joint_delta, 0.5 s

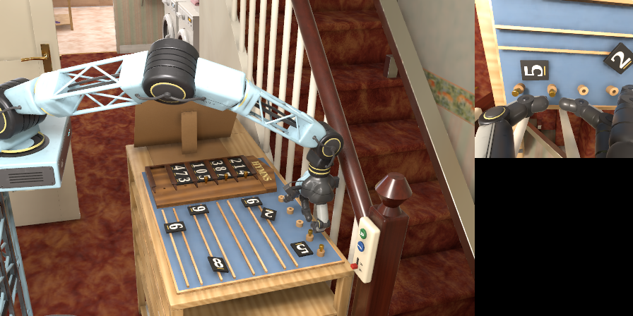R joints 35 67 41 72 -42 57 -85, 865 -169 65, -1 5 -100, -11 99 5, 17, tips 0 -21 158, 30 122 159, 0 19 160, -30 125 157. Torso joints 637. Camera 387 -1372 936, 18 87 -46, 98 -19 3

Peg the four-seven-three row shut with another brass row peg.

R497512492499495486501501t500500499i500503497m500500500r500501499
